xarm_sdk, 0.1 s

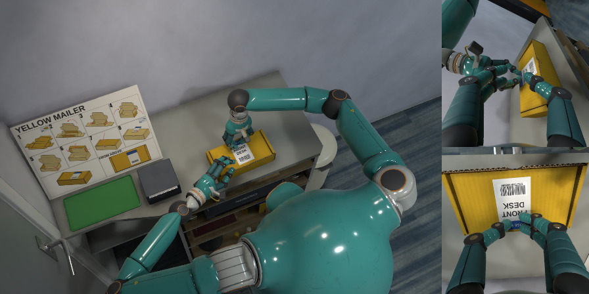R 461 25 928, -7 4 -100, -1 100 4, 12, tips 0 -15 145, 12 14 146, -12 14 146. L 370 96 968, 42 -89 -17, -33 2 -94, 26, tips 0 22 146, 12 -21 146, -12 -21 147. Base. Camera -247 338 2332, 45 -16 -88, -39 -92 -4
right.set_servo_cartesian([461.2, 25.2, 927.6, 177.5, -3.7, -179.4])
right.set_gripper_position(79)
right.move_thumb(0.0, -14.7, 145.1)
right.move_index(11.5, 14.0, 145.9)
right.move_middle(-11.5, 14.3, 146.1)
left.set_servo_cartesian([370.4, 96.2, 967.5, -100.4, -16.6, -151.5])
left.set_gripper_position(177)
left.move_thumb(0.0, 22.3, 145.7)
left.move_index(11.5, -20.8, 146.4)
left.move_middle(-11.5, -21.2, 146.6)
base.move(0.0, 0.0, 0.0)

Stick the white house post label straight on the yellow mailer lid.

right.set_servo_cartesian([454.9, 25.2, 929.6, 177.4, -3.3, -179.4])
right.set_gripper_position(88)
right.move_thumb(0.0, -16.0, 145.7)
right.move_index(11.5, 14.7, 146.7)
right.move_middle(-11.5, 14.0, 145.9)
left.set_servo_cartesian([374.9, 124.0, 979.7, -99.6, -14.7, -157.2])
left.move_thumb(0.0, 22.8, 145.8)
left.move_index(11.5, -20.4, 146.3)
left.move_middle(-11.5, -20.8, 146.5)
